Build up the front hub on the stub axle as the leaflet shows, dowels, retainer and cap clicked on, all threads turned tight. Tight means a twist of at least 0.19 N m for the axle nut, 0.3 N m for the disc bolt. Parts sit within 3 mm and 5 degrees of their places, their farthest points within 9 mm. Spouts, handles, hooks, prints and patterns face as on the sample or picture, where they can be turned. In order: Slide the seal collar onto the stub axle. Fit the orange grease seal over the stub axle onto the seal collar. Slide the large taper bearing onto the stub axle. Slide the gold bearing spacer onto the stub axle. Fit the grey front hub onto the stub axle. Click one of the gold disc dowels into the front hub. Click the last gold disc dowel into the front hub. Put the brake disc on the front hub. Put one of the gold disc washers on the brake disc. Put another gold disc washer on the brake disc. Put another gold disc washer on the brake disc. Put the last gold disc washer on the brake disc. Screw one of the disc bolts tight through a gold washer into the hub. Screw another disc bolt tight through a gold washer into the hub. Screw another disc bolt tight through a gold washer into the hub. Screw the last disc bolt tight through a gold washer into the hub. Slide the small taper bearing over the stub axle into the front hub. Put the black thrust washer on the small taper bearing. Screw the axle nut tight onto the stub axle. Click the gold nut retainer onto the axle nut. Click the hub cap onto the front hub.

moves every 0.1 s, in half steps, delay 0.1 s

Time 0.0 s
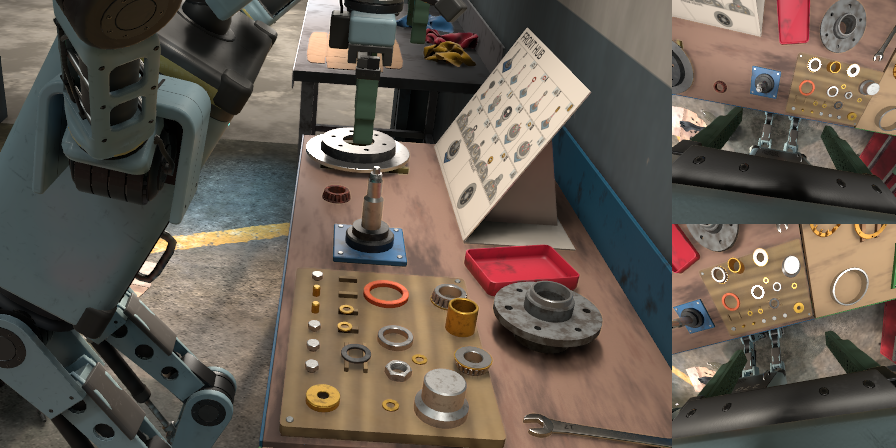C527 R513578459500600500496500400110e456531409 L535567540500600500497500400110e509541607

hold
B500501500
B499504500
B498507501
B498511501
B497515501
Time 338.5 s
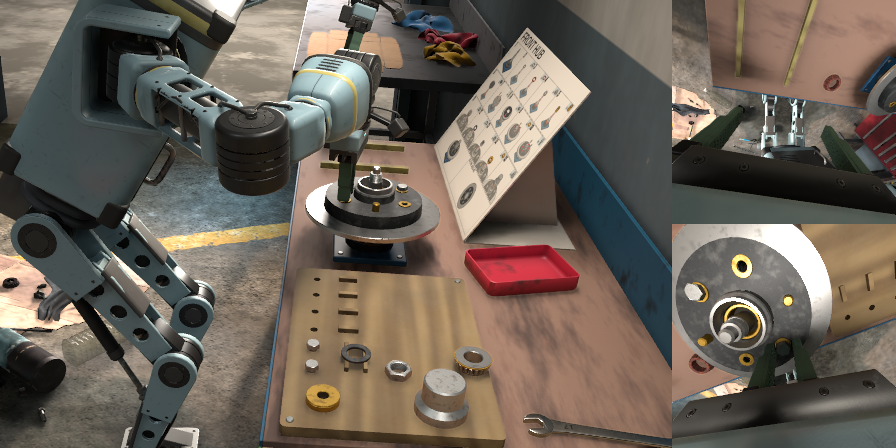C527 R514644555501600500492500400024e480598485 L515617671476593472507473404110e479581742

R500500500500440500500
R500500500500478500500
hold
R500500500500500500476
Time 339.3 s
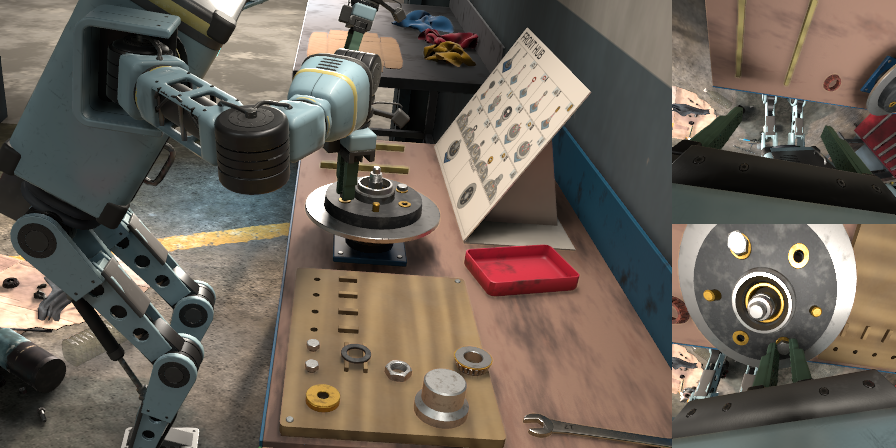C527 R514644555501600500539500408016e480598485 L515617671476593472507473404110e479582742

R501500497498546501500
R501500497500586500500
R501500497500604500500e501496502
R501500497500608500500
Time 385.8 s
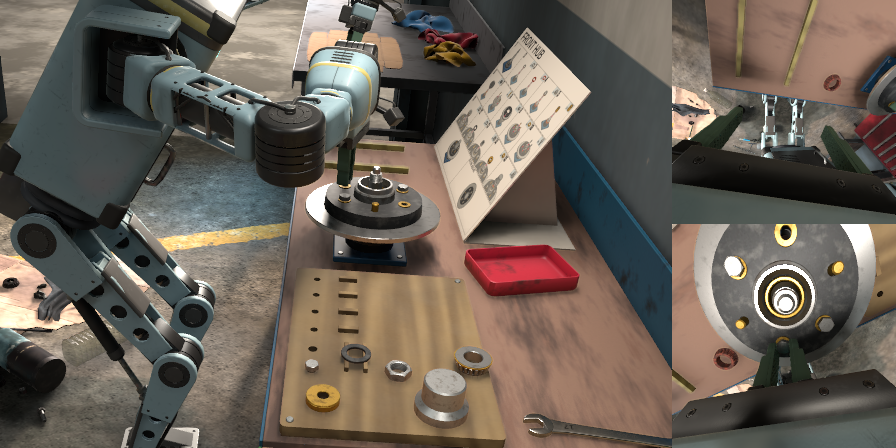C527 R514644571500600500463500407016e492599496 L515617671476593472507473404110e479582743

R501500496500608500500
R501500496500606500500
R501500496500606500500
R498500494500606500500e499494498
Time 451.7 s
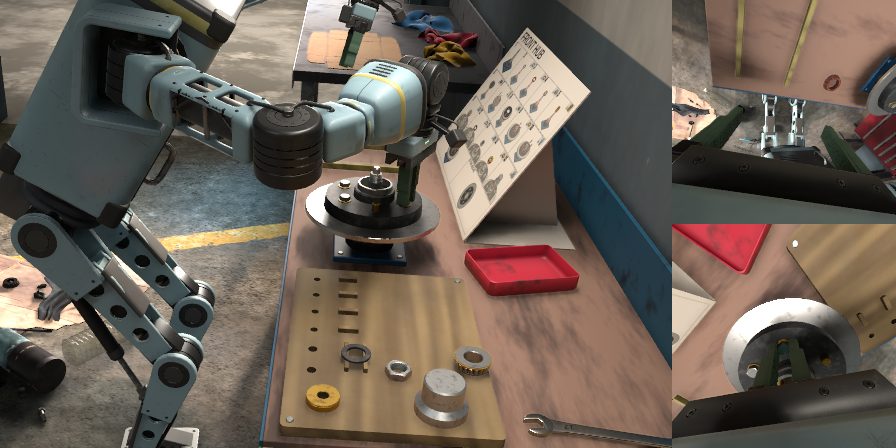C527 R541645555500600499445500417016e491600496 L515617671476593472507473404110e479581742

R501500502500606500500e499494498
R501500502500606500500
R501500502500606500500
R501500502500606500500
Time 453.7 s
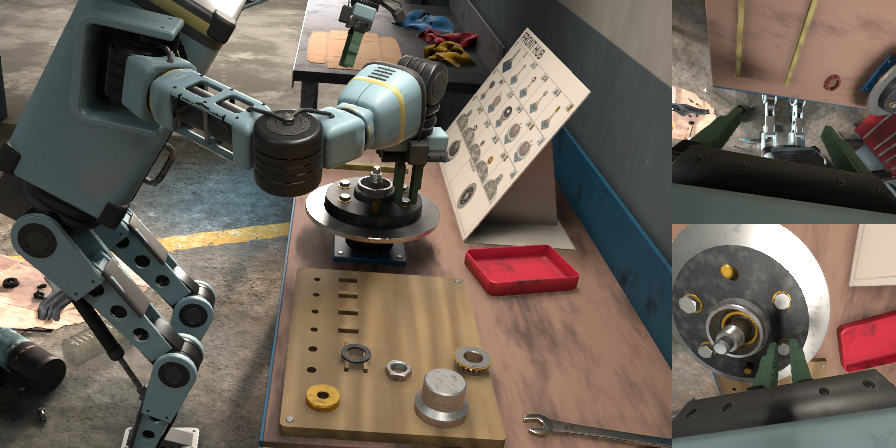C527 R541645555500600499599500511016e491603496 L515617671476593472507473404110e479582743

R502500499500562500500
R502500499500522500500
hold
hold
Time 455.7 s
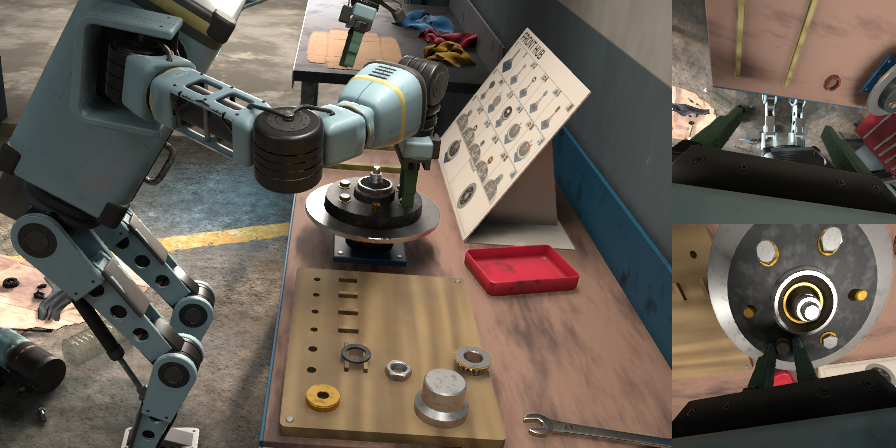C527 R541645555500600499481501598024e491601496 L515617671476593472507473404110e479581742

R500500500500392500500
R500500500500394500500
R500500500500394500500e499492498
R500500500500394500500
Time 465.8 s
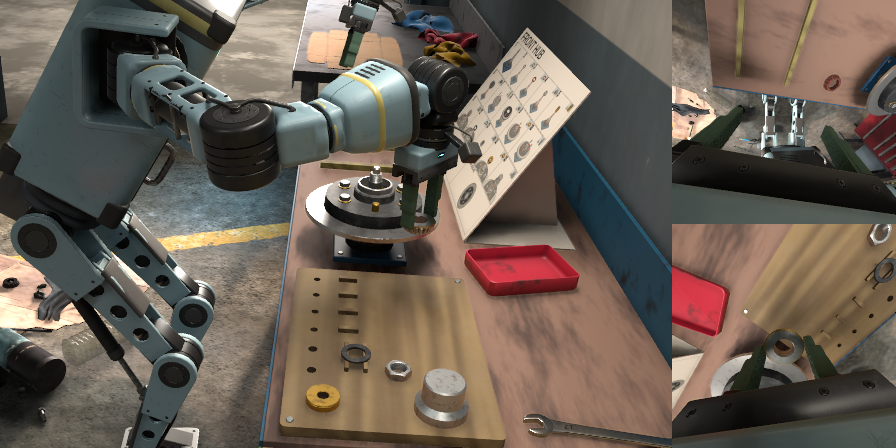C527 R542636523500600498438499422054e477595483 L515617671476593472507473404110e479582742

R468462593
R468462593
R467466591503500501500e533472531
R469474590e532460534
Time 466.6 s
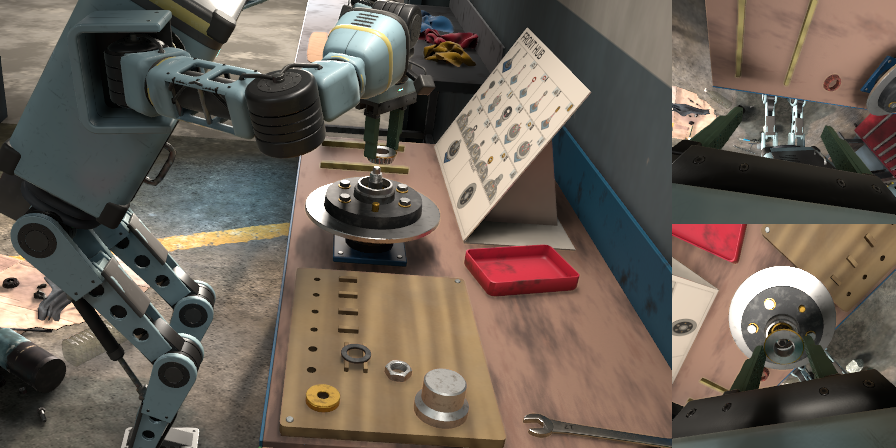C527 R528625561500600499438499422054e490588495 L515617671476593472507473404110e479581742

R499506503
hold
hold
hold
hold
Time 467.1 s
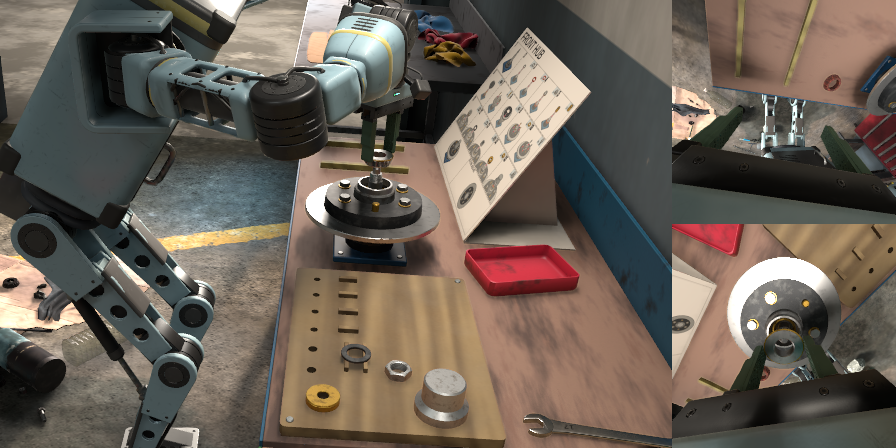C527 R528627563500600499438500422054e491589496 L515617671476593472507473404110e479581742

hold
R500508500
R500520500
R500534500
R500540500
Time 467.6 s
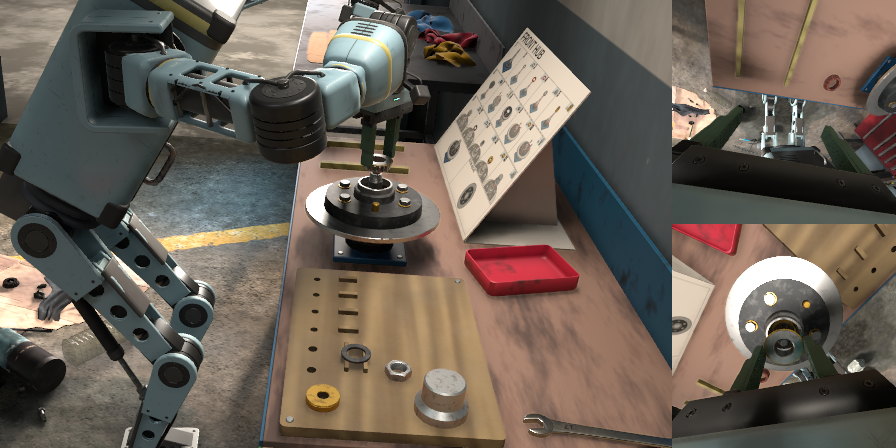C527 R528630563500600499438500422054e491590495 L515617671476593472507473404110e479581742

R500536500
R500526500
R500522500
R500518500
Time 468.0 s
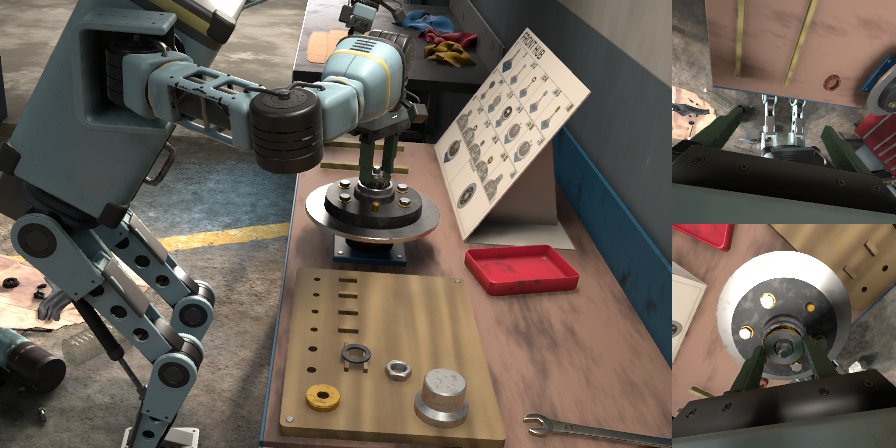C527 R527638563500600499438500421054e490594495 L515617671476593472507473404110e479581742

hold
R500502500
hold
hold
R500500500500500500510
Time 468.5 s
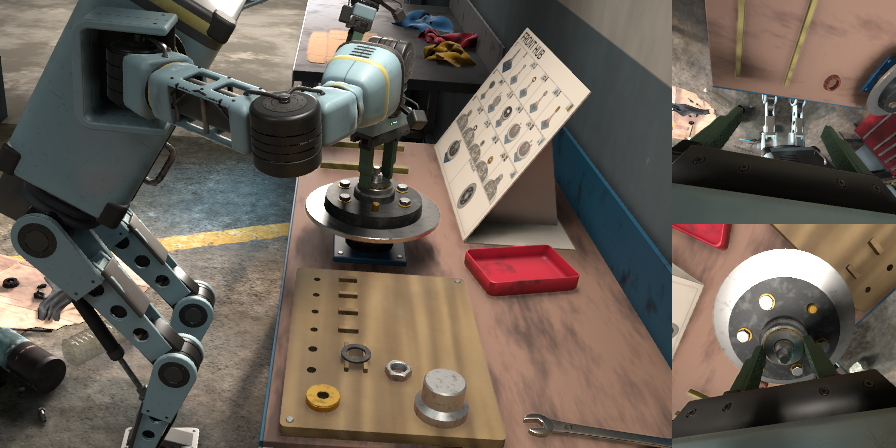C527 R528639563500600500438500421054e490595495 L515617671476593472507473404110e479581742

hold
hold
hold
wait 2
R500474500500502500500
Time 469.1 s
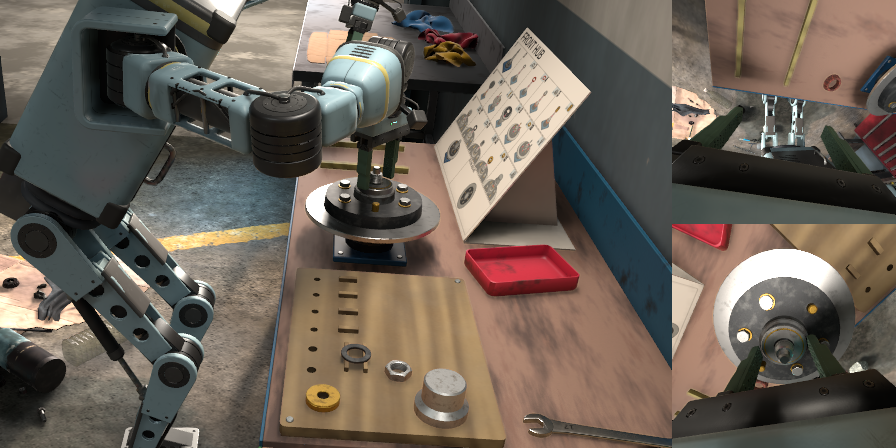C527 R528639563500600500438500421064e490595495 L515617671476593472507473404110e479581742

R498450494500506500500
R496442470500512500500
R494452437500518500493e463472464
R492480414500520500500
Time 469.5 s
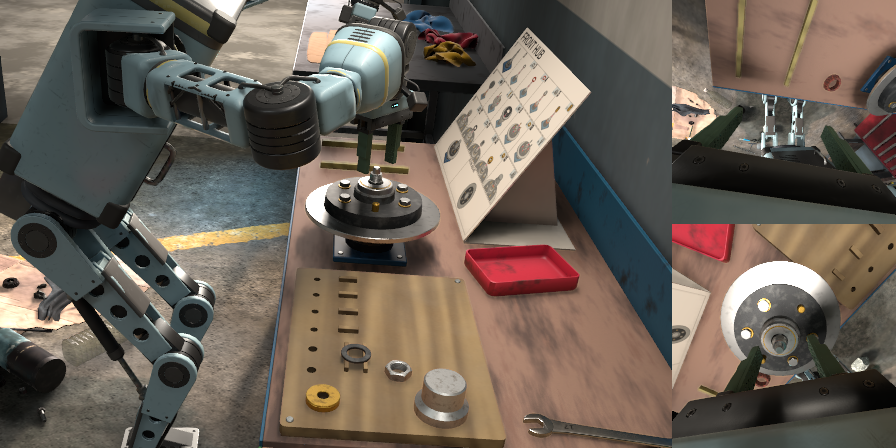C527 R527630558500600499433500426063e489591493 L515617671476593472507473404110e479581742

R491510402500522500500
R491530398498522501500
R491536396498522501500
R491538396500524500500
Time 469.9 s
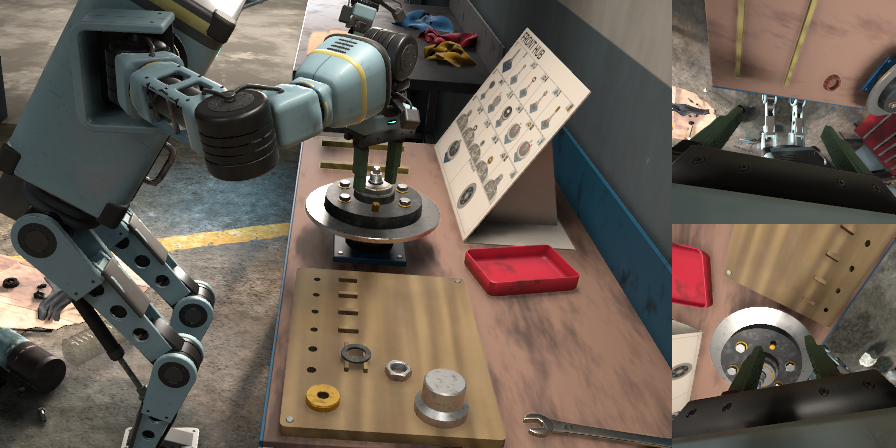C527 R525632536500600499422500438057e475591482 L515617671476593472507473404110e479581742

R491538396500524500500
R491538398500524500500
R491538398498524501500
R491538396498522501500
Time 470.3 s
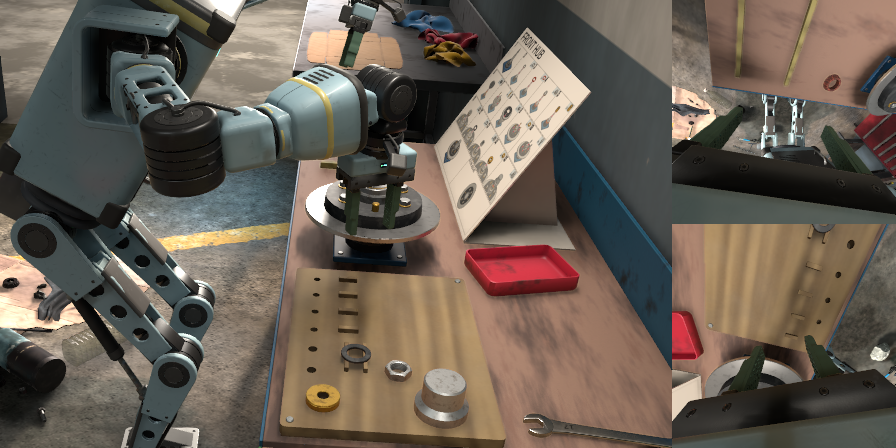C527 R523641514500600500412500453057e459595473 L515617671476593472507473404110e478581743

R491538396500522500500
R491536396499524498500
R491536398499524498500
R492538399500522500500
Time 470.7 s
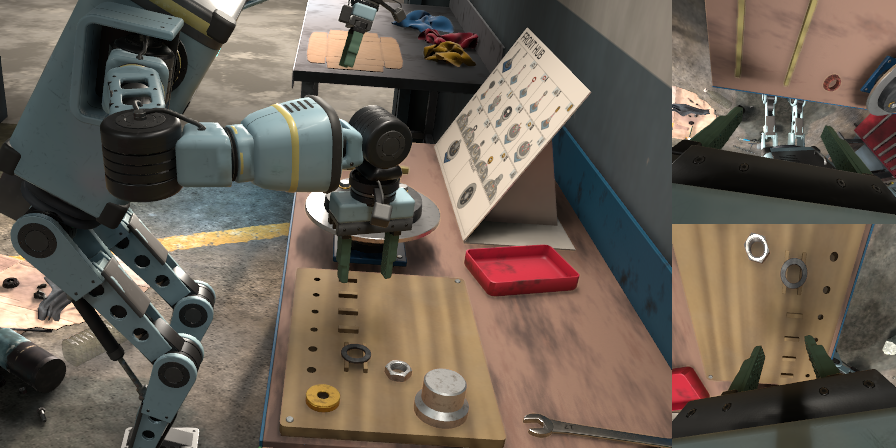C527 R521649491500600500405500470057e447596470 L515617671476593472507473404110e479581743

R492536406498522501500
R492528425498518501500
R495518447500512500500
R497508473
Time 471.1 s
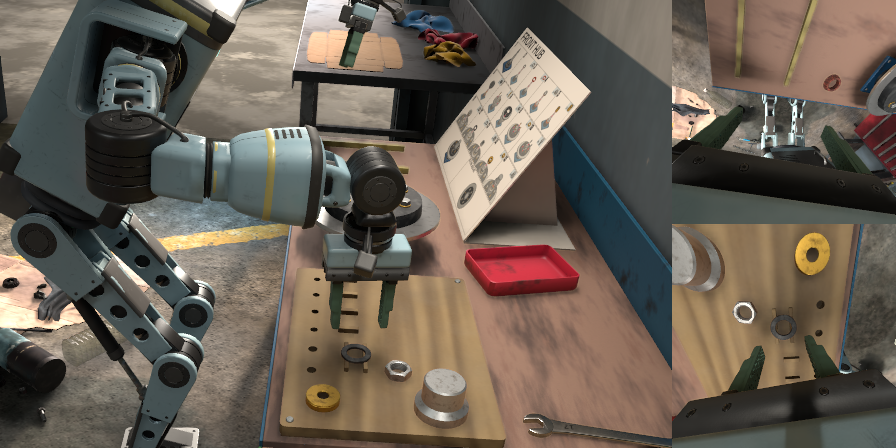C527 R520656473499600500401499484057e442596469 L515617671476593472507473404110e479581743

hold
R500500500
hold
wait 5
R500518500500500500496
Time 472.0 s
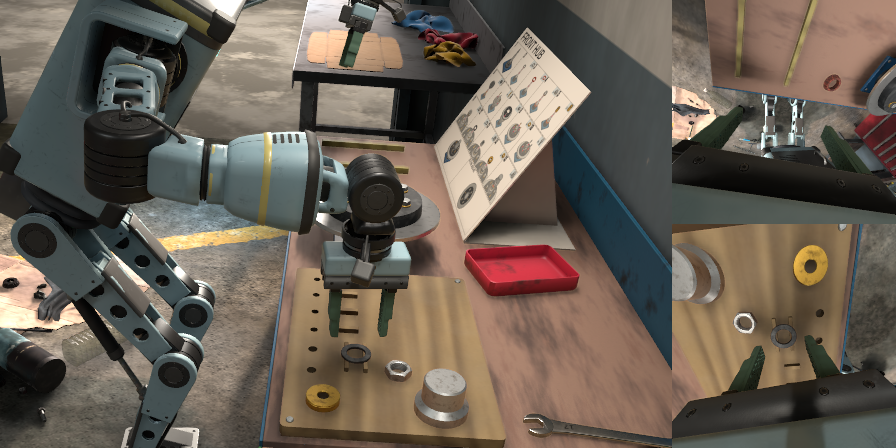C527 R520657470499600500401499485057e442596469 L515617671476593472507473404110e479581742

R501534502
R501538502
R500532500
R500522500
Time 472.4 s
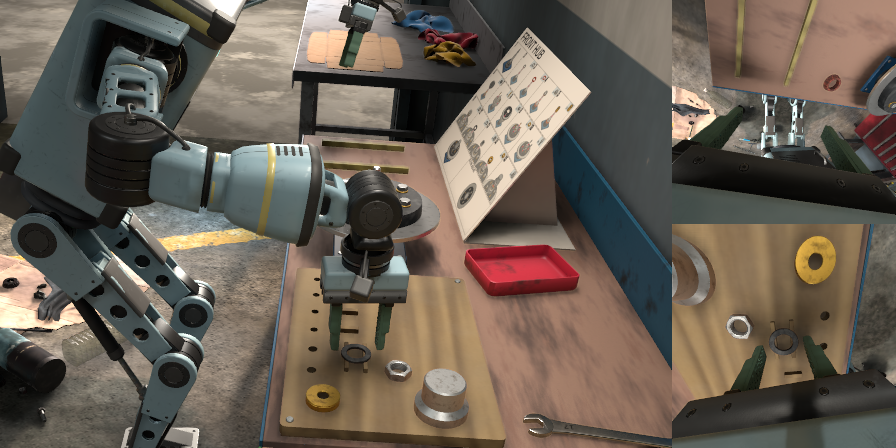C527 R520663471499600500401499485053e443597469 L515617671476593472507473404110e479581742

R500514500
hold
hold
R500500500500500500484
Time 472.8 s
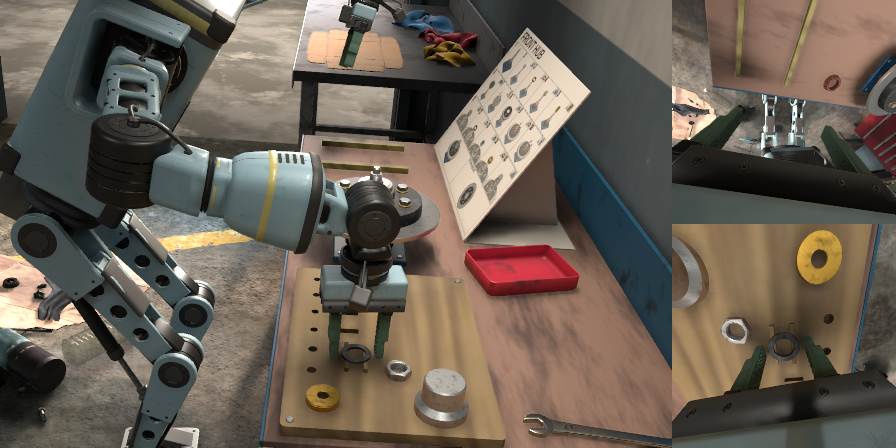C527 R520666471499600500401499485053e443597469 L515617671476593472507473404110e479581742

hold
hold
hold
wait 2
R500476506500498500500
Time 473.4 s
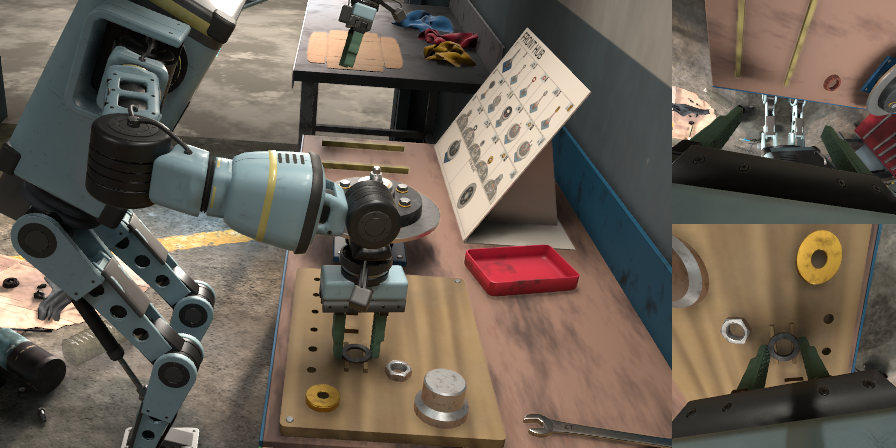C527 R520666471499600500401499485041e443597469 L515617671476593472507473404110e479581742

R502454518500494500500
R506448549
R508454580
R509458596e522492503
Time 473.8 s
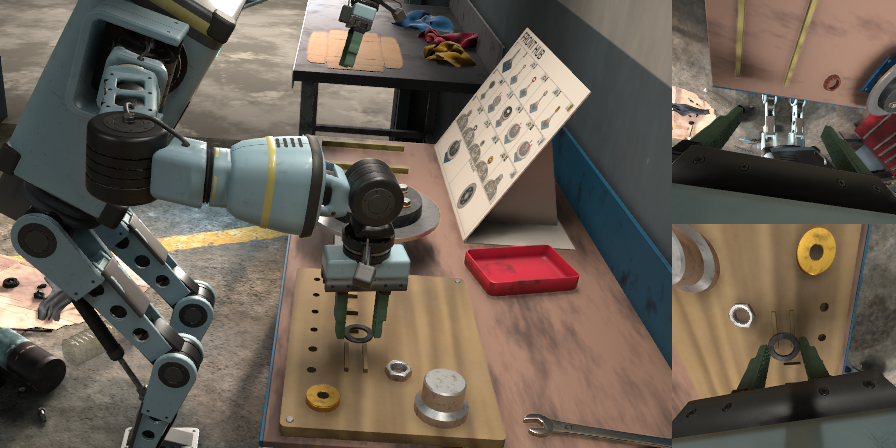C527 R520658476499600500402499483041e443596469 L515617671476593472507473404110e479581742

R508460601e529492505
R511460602e539494508
R509464602
R510462600
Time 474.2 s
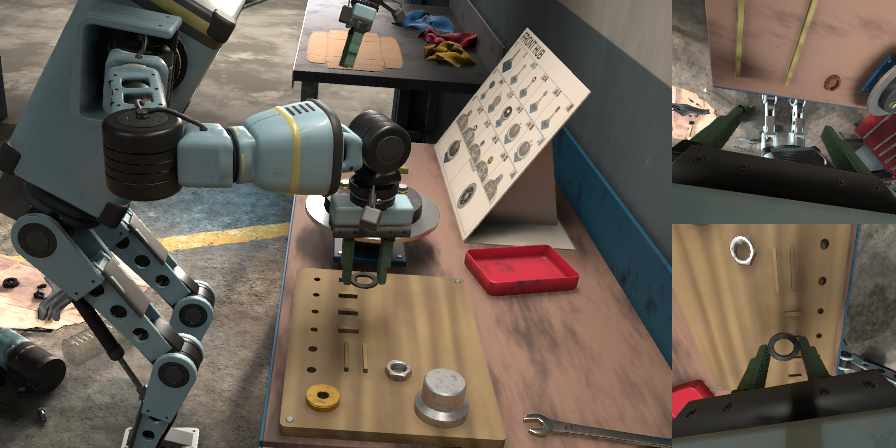C527 R522649497500600499402499483041e449595470 L515617671476593472507473404110e479582742

R510462600
R510460600
R508460601
R509462602
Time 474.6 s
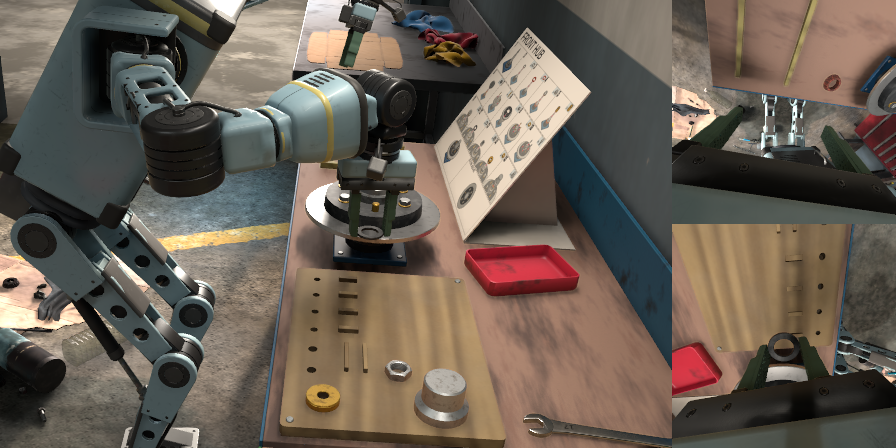C527 R524641519500600499402500483041e461595474 L515617671476593472507473404110e479581742

R511462602e570482540
R510462600
R510462600
R508470601
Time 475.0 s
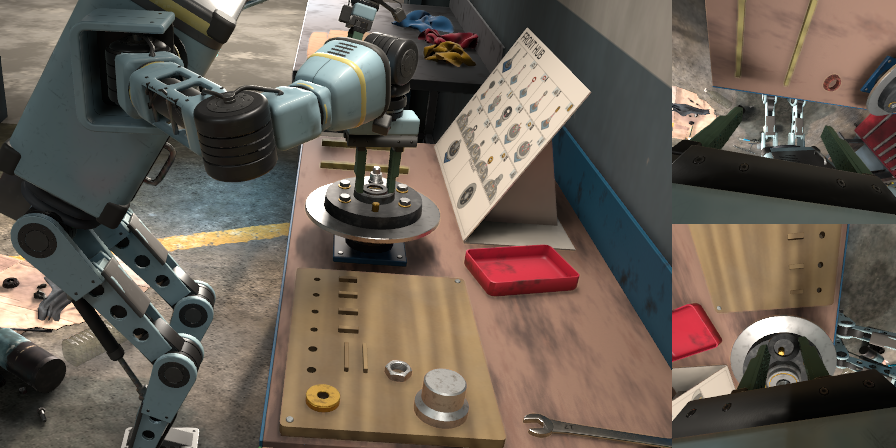C527 R526632541500600499402500483041e477591483 L515616671476593472507473404110e479581742

R508482594
R506502568
R504518539
R501518515
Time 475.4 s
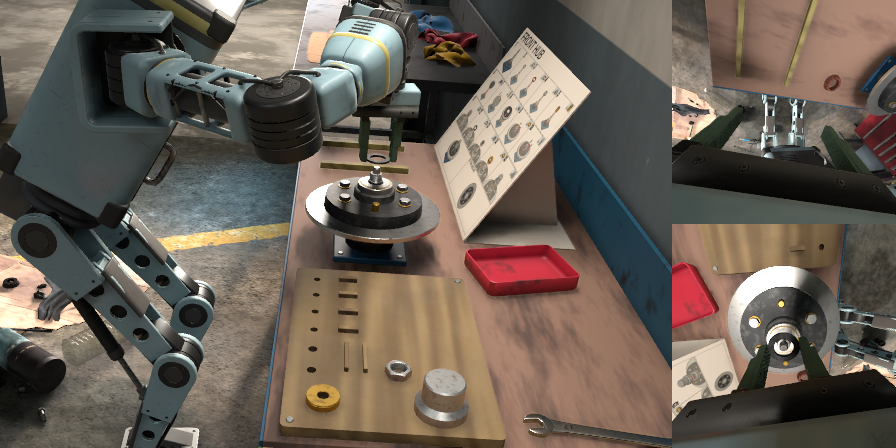C527 R527628561500600499402500483041e490590494 L515617671476593472507473404110e479581742

hold
R500500500
hold
hold
hold
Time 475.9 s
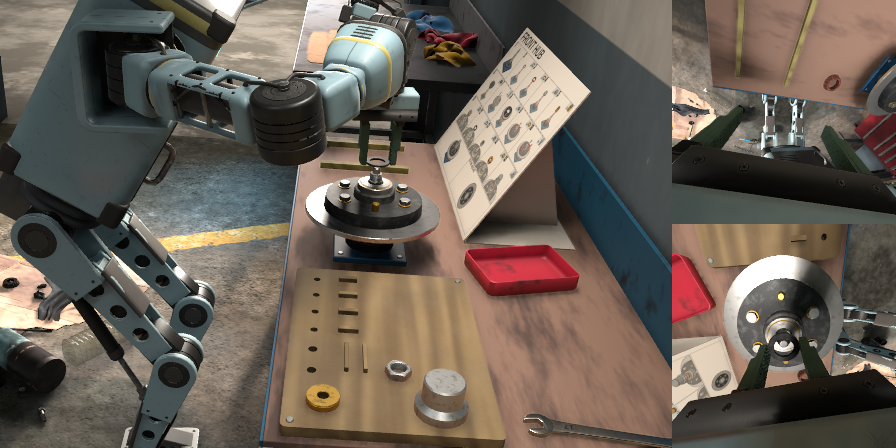C527 R528630563500600499402500483041e491591496 L515617671476593472507473404110e479581742

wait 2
R500512500
R500526500e496504495
R500532500
R500530500
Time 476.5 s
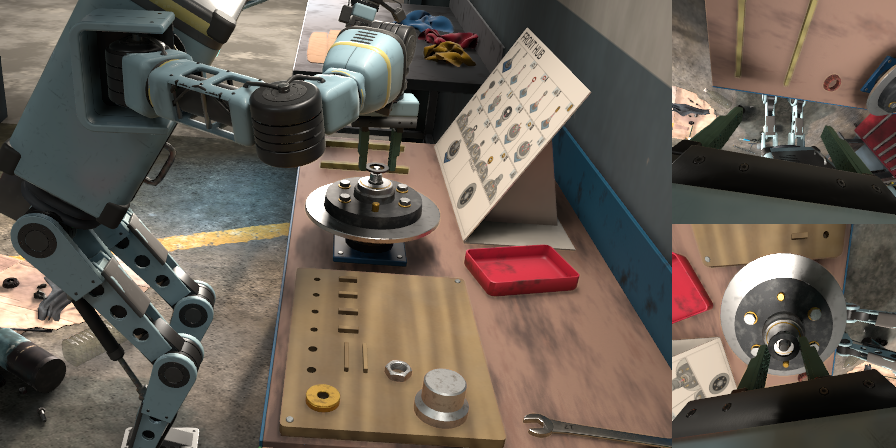C527 R527634563500600499402500483041e490591495 L515617671476593472507473404110e479581742

R499526498
R499520498
R500512500
hold
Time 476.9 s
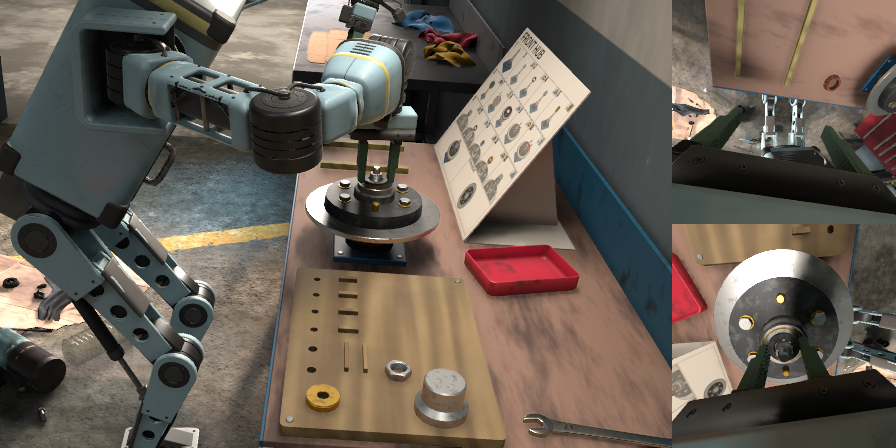C527 R527639563500600499402500483041e490594495 L515617671476593472507473404110e479581742

hold
R500502500500498500512
hold
R500502500500500500500
hold
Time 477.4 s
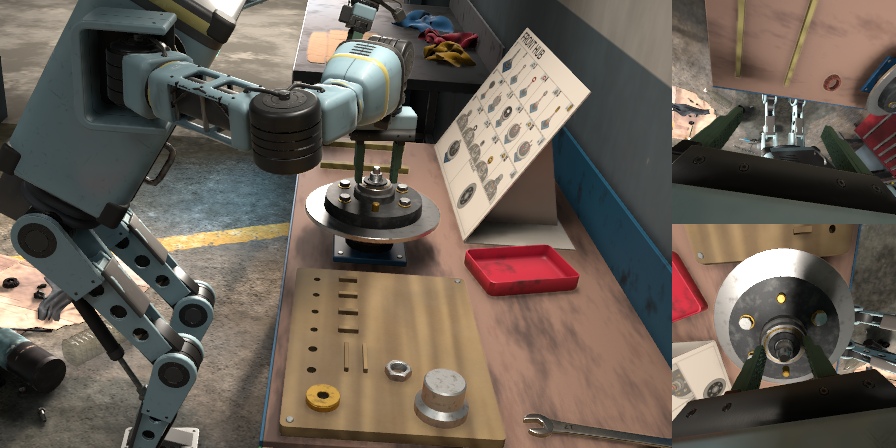C527 R528639563500600499402500482053e490594495 L515617671476593472507473404110e479581742

hold
hold
R500478500500498500500
R501454496500496500500
R503444476500494500500
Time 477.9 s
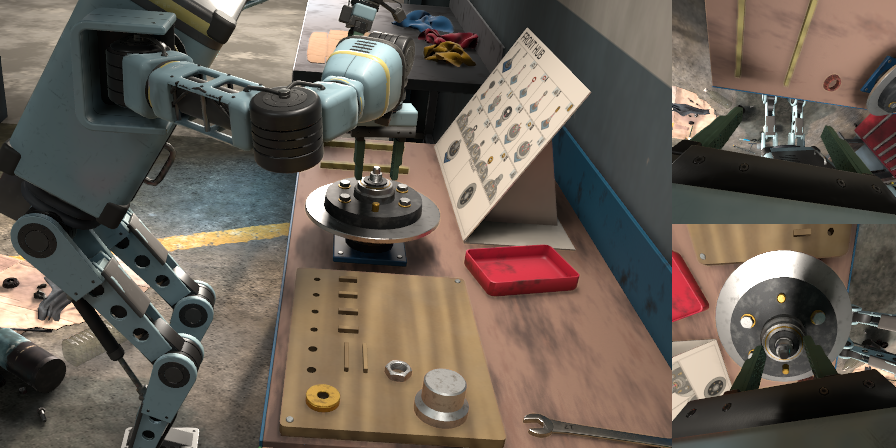C527 R528636562500600499402500481053e490593495 L515617671476593472507473404110e479581742

R502452449500494500495
R504482423500494500500
R506514405500494500500
R506532399
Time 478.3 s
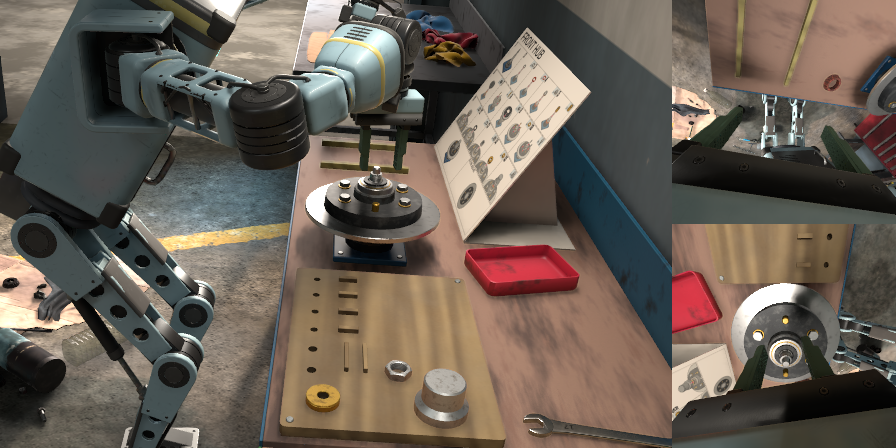C527 R528629550500600499403500476048e485590490 L515617671476593472507473404110e479581742

R506534399500496500500e438512453
R506534399e443506462
R506532399498496501500
R506534399
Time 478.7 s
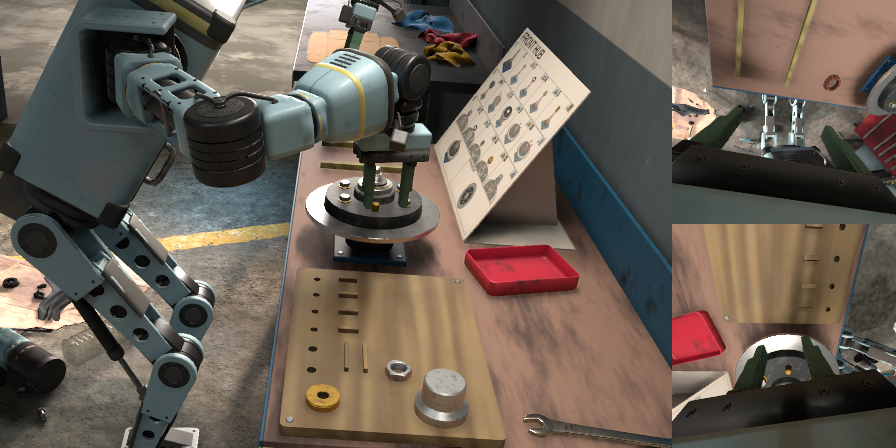C527 R530636527500600499403500474048e472593480 L515616671476593472507473404110e479581742

R506534399500496500500
R506534399499496498500
R505534399499496498500
R505532399500496500500
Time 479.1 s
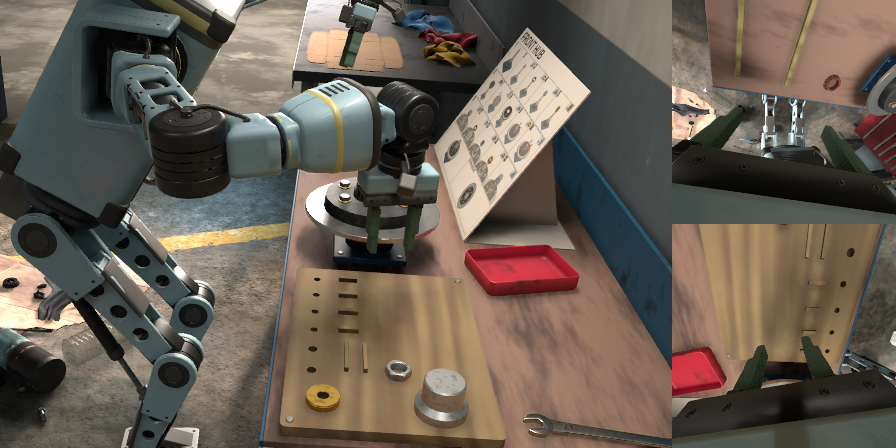C527 R531644505500600499404500471048e461595474 L515617671476593472507473404110e478581743

R506532399
R508534398498496501500
R506534399
R506532403499496498500
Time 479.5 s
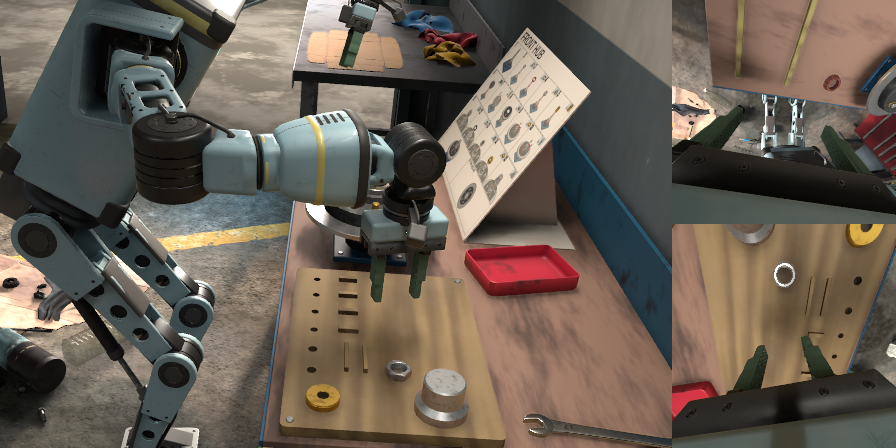C527 R533652483499600500405499468048e456597472 L515617671476593472507473404110e478581743

R506530410499496498500e504502501
R503524427e507498502
R504516450
R503508476497498499500
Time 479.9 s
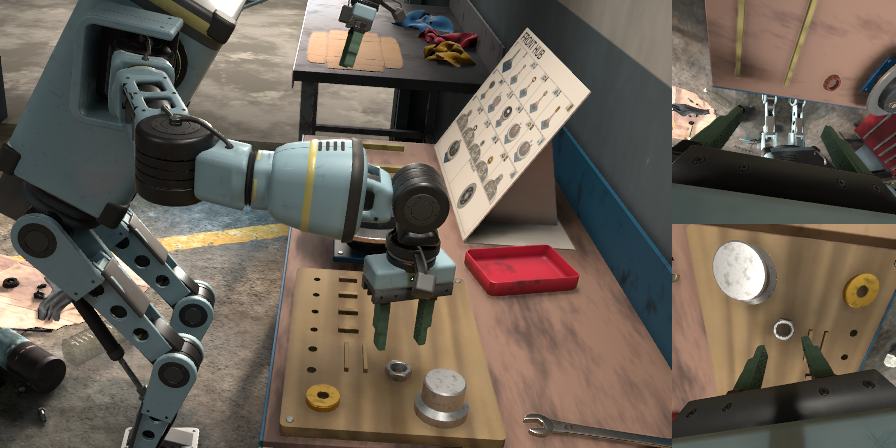C527 R534658465499600500406499466048e456598472 L515617671476593472507473404110e479581743

hold
R500500500500500500500
hold
hold
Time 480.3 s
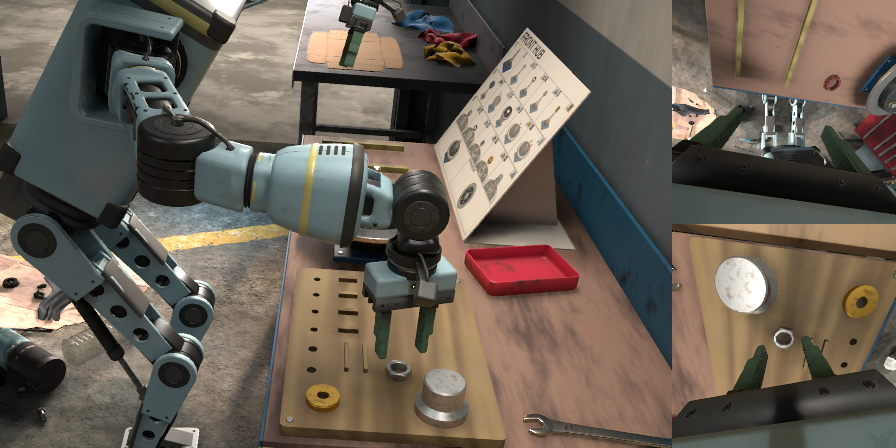C527 R534658463500600499406499466048e457598473 L515617671476593472507473404110e479581742

hold
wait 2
R501514502500494500497
R501528502500488500500
R500536500500490500500
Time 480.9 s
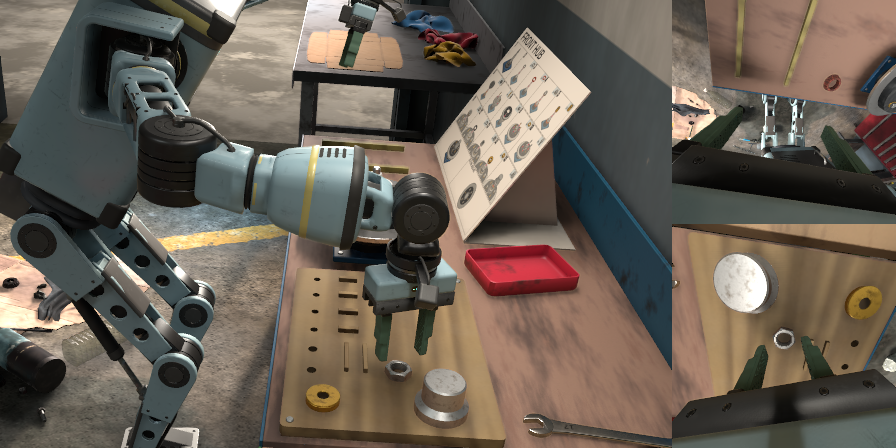C527 R534660464500600499407499463045e457598473 L515617671476593472507473404110e479581742

R502534499
R500526500500498500500
R500514500
hold
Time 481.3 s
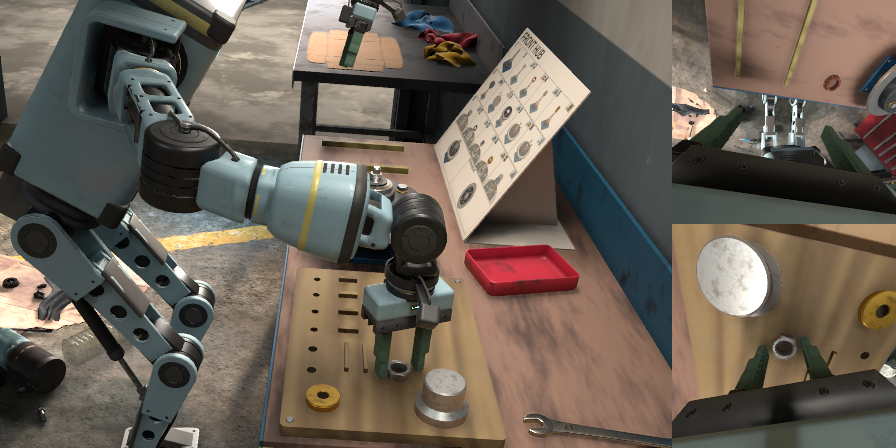C527 R534667464499600500409499459045e458600473 L515617671476593472507473404110e479582742

R500502500
R500500500500500500460
R500500500500500500460
R500500500500500500462
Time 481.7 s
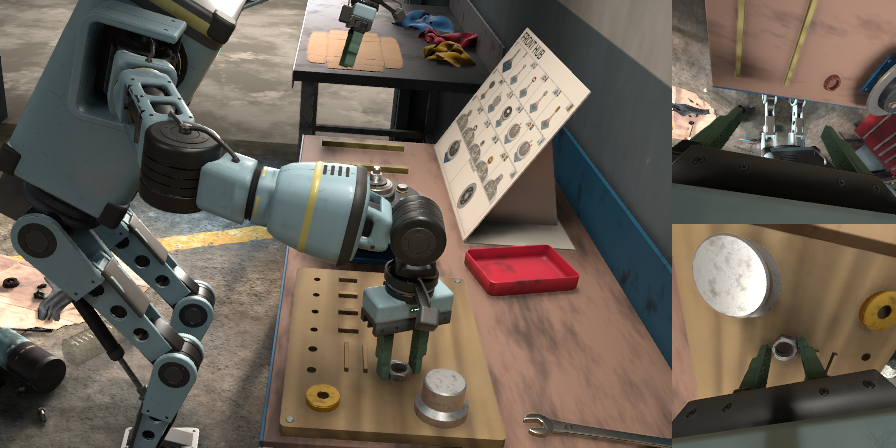C527 R534667464499600500409499459032e458600473 L515617671476593472507473404110e479582742

hold
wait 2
R499478504500492500500
R499456509500484500500
R498452520500476500500
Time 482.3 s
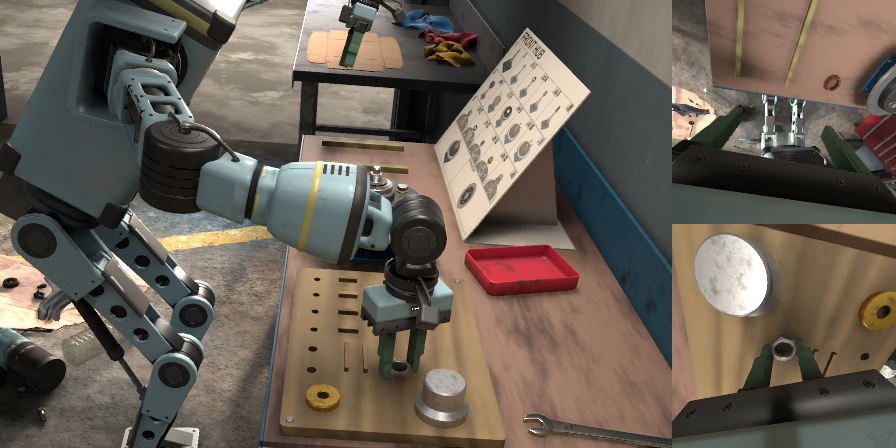C527 R534666464499600500410499457031e458600473 L515617671476593472507473404110e479582742

R499460534500472500500
R499470547500468500500
R497476554500464500500
R497478560500464500500
